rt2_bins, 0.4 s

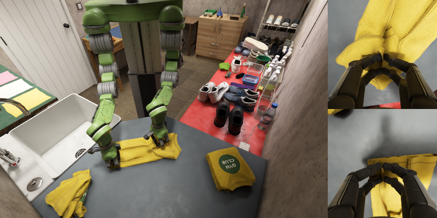R 585 -112 879, -1 0 -100, -98 -21 1, 0, tips 18 -9 144, 18 7 143, -18 9 144, -18 -6 143. L 486 118 894, 0 0 -100, -73 -68 0, 0, tips 19 8 144, 18 -6 143, -18 -5 143, -18 5 143. Base. Camera 980 177 1621, -72 -4 -69, -1 100 -5

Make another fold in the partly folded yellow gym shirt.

0 128 128 128 128 128 128 255 128 128 128 128 128 128 128 128 128 128 128 128 119 124 125 129 129 138 255 128 128 128 128 128 128 128 128 128 128 128 128 128 128 128
